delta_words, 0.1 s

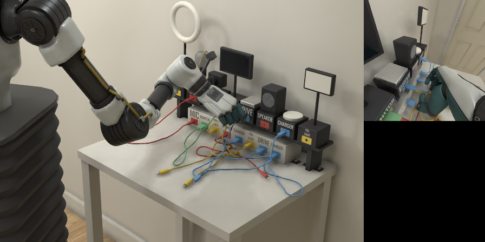R 162 703 1577, 38 88 29, 70 -6 -72, 14, tips 17 26 108, 17 68 108, 6 44 70, -10 39 64, -21 39 58. Base. Camera 809, 0 41 91, 100 -1 0

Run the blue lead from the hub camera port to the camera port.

R left 14 up 1 near 10 tipaway 2 ccw 6 tipleft 2 close 2t500501499i500499499m500500503r499500501l500500501 B500500500
